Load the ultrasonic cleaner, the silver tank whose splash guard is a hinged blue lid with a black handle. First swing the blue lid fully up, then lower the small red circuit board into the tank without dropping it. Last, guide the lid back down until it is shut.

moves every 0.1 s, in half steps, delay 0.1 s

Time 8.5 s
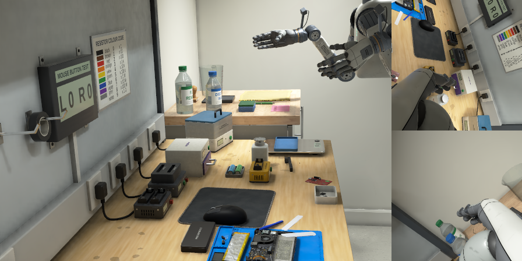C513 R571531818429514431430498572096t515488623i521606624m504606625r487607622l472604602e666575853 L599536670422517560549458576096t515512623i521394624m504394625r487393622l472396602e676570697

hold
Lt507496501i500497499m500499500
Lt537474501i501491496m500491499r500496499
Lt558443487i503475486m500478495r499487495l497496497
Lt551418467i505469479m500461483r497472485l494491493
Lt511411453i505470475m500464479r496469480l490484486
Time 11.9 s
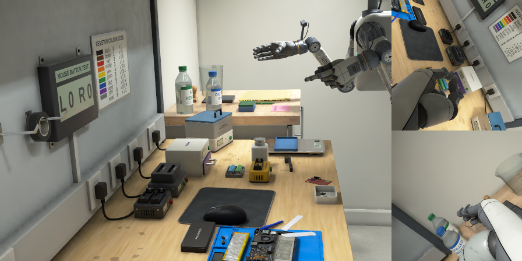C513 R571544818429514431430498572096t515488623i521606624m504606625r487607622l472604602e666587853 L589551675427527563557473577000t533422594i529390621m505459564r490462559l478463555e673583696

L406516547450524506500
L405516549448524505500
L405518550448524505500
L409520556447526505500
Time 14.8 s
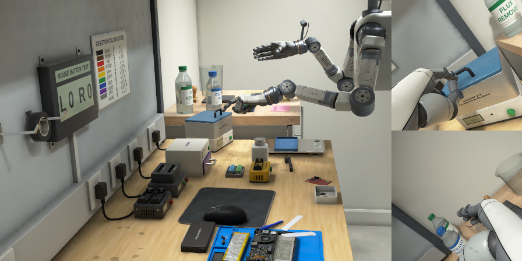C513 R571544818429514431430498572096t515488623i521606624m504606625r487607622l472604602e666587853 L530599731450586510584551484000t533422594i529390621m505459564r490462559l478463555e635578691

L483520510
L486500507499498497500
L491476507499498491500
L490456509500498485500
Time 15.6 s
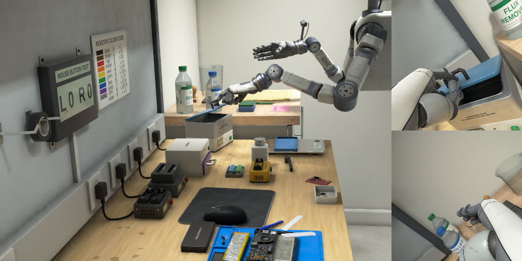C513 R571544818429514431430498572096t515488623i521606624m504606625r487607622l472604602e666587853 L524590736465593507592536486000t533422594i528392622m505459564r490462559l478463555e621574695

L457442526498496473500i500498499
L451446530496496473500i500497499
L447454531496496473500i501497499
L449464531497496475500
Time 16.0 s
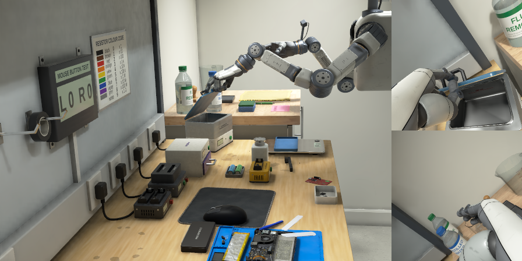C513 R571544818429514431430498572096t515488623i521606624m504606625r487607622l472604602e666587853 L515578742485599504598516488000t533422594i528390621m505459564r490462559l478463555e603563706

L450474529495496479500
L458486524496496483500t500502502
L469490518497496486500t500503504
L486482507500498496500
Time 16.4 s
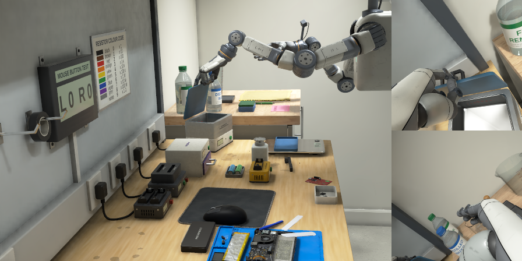C513 R571544818429514431430498572096t515488623i521606624m504606625r487607622l472604602e666587853 L506573747500600502600500491000t533420591i528391622m505459564r490462559l478463555e591548721

L500466500500500504500t500504506i501497499
L510452491501500509500t500501501
L520452487502500512500t500499499i500501500
L532480480503500519500
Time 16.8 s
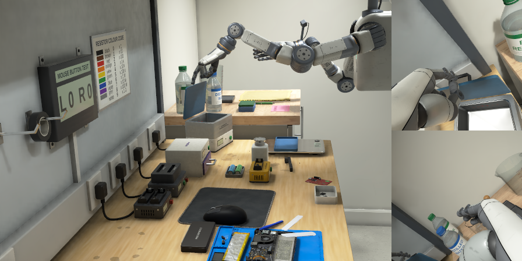C513 R571544818429514431430498572096t515488623i521606624m504606625r487607622l472604602e666587853 L507564747496600502599504491000t533423595i529388621m505459564r490462559l478463555e590544721

L542508476506498524500
L539532479507498526500
L524550488507500526500
L503558499505500526500
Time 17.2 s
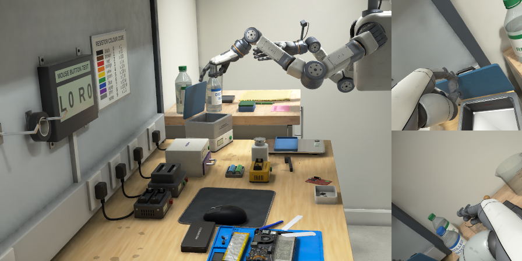C513 R571544818429514431430498572096t515488623i521606624m504606625r487607622l472604602e666587853 L513567743479598505597522492000t533422595i529390621m505459564r490462559l478463555e597556711

L484550509506500524500
L470532516505500521500
L464520520503500519500
L463510522501500513500
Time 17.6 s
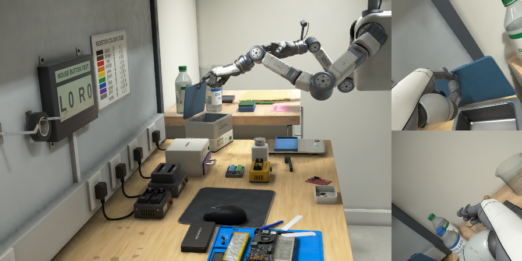C513 R571544818429514431430498572096t515488623i521606624m504606625r487607622l472604602e666587853 L509576745463592509592538493000t533422594i529390621m505459564r490462559l478463555e604566708

L467504519
L470500516
L475500514
L483502510
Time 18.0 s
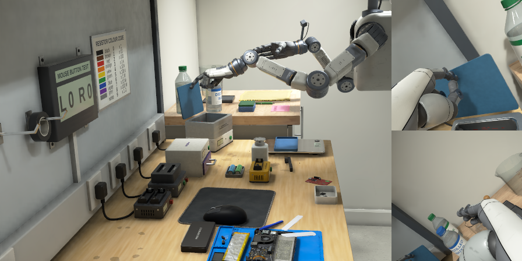C513 R571544818429514431430498572096t515488623i521606624m504606625r487607622l472604602e666587853 L502577749459591509591542493000t533422594i529390621m505459564r490462559l478463555e602566714

hold
hold
L503498497
L518496488502496501500e510506480
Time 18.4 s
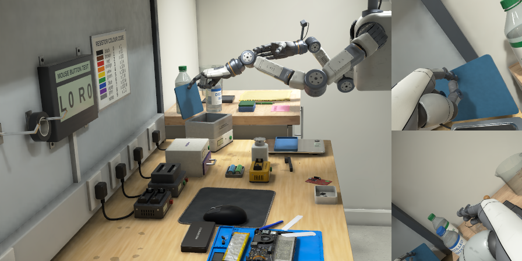C513 R571544818429514431430498572096t515488623i521606624m504606625r487607622l472604602e666587853 L501577750459591509591542493000t533422594i529390621m505459564r490462559l478463555e600565716

L535494477500492500500
L553496463498488499500
L562500447500484500500
L562508430500482500500
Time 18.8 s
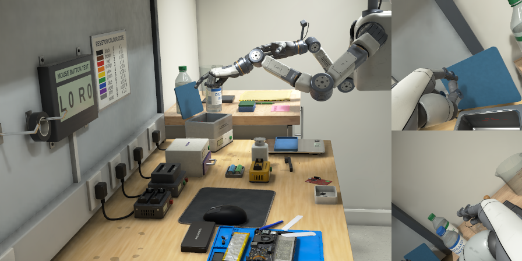C513 R571544818429514431430498572096t515488623i521606624m504606625r487607622l472604602e666587853 L509576744458591506591542499000t533422594i529390621m505459564r490462559l478463555e604567710

L560516418498480499500
L558522413499480497500
L556524413499480497500
L554522412498480499500
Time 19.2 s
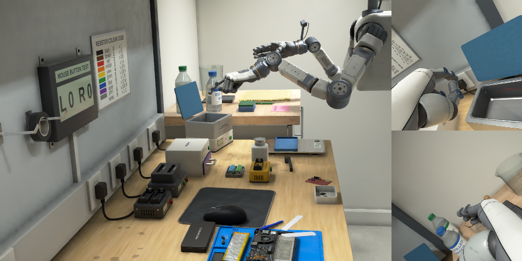C513 R571544818429514431430498572096t515488623i521606624m504606625r487607622l472604602e666587853 L522580727458591500590542512000t533422594i529390621m505459564r490462559l478463555e616572698

L556522413498480499500
L556522413498480499500e564492448
L556522413497478497500
R500500500 L554522412499478497500
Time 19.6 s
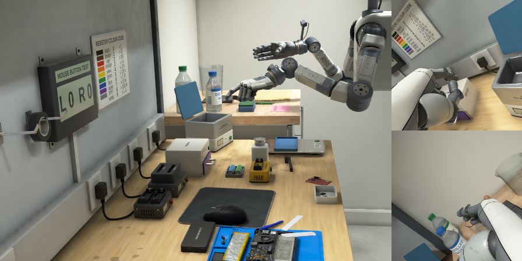C513 R571544818429514431430498572096t515488623i521606624m504606625r487607622l472604602e666588853 L534584708458590492587542525000t533422594i529390621m505459564r490462559l478463555e630573686

L554522412498480499500
L554524412499480497500
L554524412501480496500
L554524414507482492500
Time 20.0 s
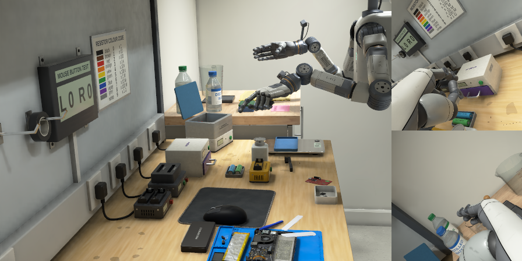C513 R571544818429514431430498572096t515488623i521606624m504606625r487607622l472604602e666588853 L546589689461591486583541537000t533422594i529390621m505459564r490462559l478463555e645571679

L554524412511482489500
L554522412513484488500
L554524412516484487500
L553524409516484487500e540482492
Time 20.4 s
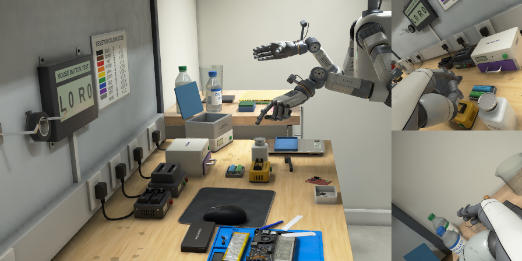C513 R571544818429514431430498572096t515488623i521606624m504606625r487607622l472604602e666588853 L558594670469595490580532551000t533422594i529390621m505459564r490462559l478463555e658569677

L553524409513484488500e533482492
L552524411513484488500e528484494
L554526414514482486500
L552530413514482486500
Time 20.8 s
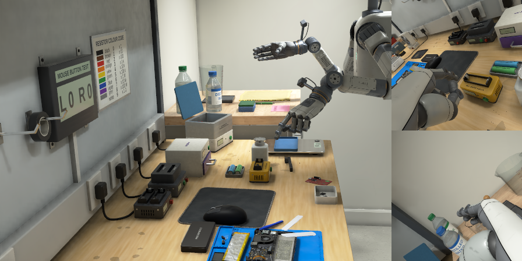C513 R571544818429514431430498572096t515488623i521606624m504606625r487607622l472604602e666588853 L570599651478598498575518563000t533422594i529390621m505459564r490462559l478463555e666566676

L550538419513484488500
L541546430513484490500
L534554442513486490500
L523550459510488491500
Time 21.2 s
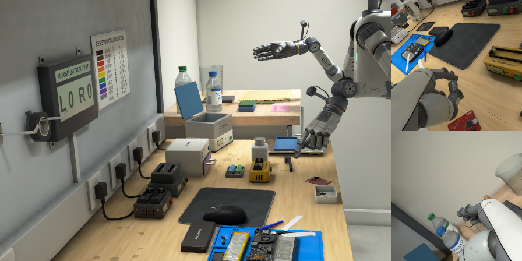C513 R571544818429514431430498572096t515488623i521606624m504606625r487607622l472604602e666588853 L581608634486599506568505573000t533422594i529390621m505459564r490462559l478463555e668564675

L516538472507492494500
L508520486503496497500
L503508497
hold
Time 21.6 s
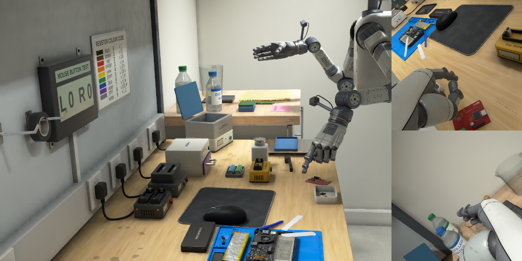C513 R571544818429514431430498572096t515488623i521606624m504606625r487607622l472604602e666588853 L584615629490599510564499577000t533422594i529390621m505459564r490462559l478463555e665564674

hold
hold
L500500500t500507508i498500501m500500501
Lt497528524i493502502m501500503r500500501
Lt491556531i491503502m501499506r500499503l500499501
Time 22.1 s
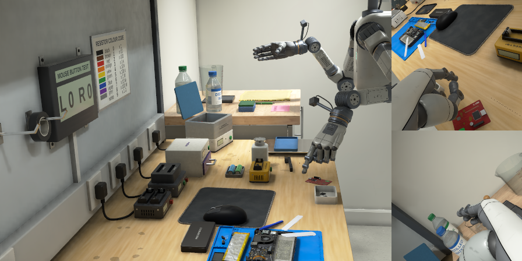C513 R571544818429514431430498572096t515488623i521606624m504606625r487607622l472604602e666588853 L584615630490599510564499577000t533425599i528390621m505459564r490462559l478463555e665564674

Lt486572523i491504502m501497508r500500503l501499503
Lt486561508i492503501m500498507r500498505
Lt490541497m500498505
Ll500500501
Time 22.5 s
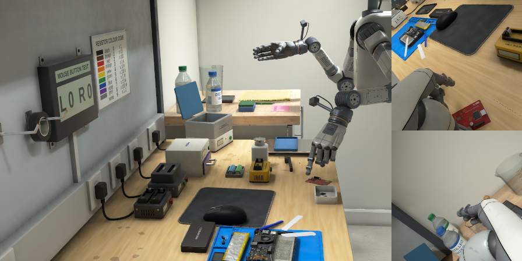C513 R571544818429514431430498572096t515488623i521606624m504606625r487607622l472604602e666588853 L584615630490599510564499577059t519499627i517394624m506457573r490461563l479462557e665564674

Lr500499502l500500501
Lt499493501i500506502l500499502
L500504500t499487501i500516501
L500508500t500487500i500516500
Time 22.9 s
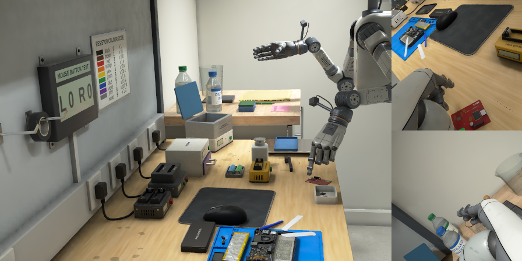C513 R571544818429514431430498572096t515488623i521606624m504606625r487607622l472604602e666588853 L584615630490599510564499577065t515507624i515397625m506457574r490460566l478462559e665564674

L499510502t500490496i500511496
L499510502t500491491i500509488
L500510500i500504492
L502510501t500498495i500504492
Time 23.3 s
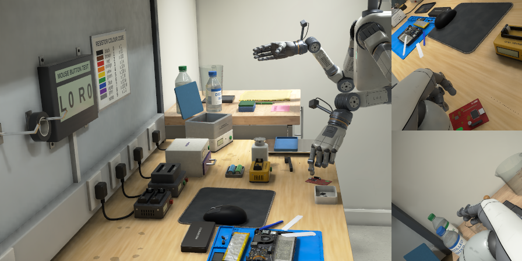C513 R571544818429514431430498572096t515488623i521606624m504606625r487607622l472604602e666588853 L584617630490599510564499577040t515492619i515417618m506457574r490460566l478461560e665565675

L502510501t500497494
L502510501500502500500t500496498i500504499m500500499r500500499l501500499
L500510500t500498496i500501498m500499500r500501500l501500500
L499510502t500498500i500502499m500500499r500500499
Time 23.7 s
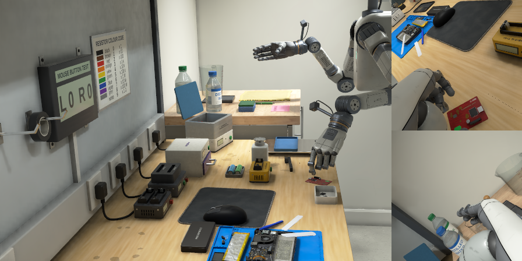C513 R571544818429514431430498572096t515488623i521606624m504606625r487607622l472604602e666588853 L584619630490599510565499576035t515488613i515419613m506456574r490460566l479461559e665565675

L499510502t500496500i501504499m500500498r500500498l500499498
L502510501t499500500i500499500m500501500r500499500l500499500
L502510501t500498499i500502499m500500499r500500499l500500499
L500510500t500497499i500503499m500500497r500500497l500500498
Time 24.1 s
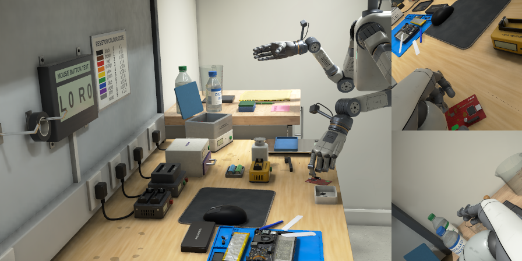C513 R571544818429514431430498572096t515488623i521606624m504606625r487607622l472604602e666588853 L585621630490599510565499576032t515486613i516421612m506457573r490459565l479460559e665566676

L499510502t500502498i499498499m500500501r500500501l500501501
L499512502500502500500i500497500r500500502
L500516500r500500502l500500502
L500520500t500501499r500500501
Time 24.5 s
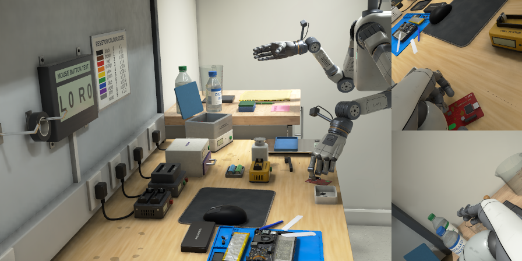C513 R571544818429514431430498572096t515488623i521606624m504606625r487607622l472604602e666588853 L584624630490599510566499576033t515487611i515420611m506457574r490460565l478461559e664567676

L500522500e497502501
L500522500e497502501
L500512500e497502501
Le499502502
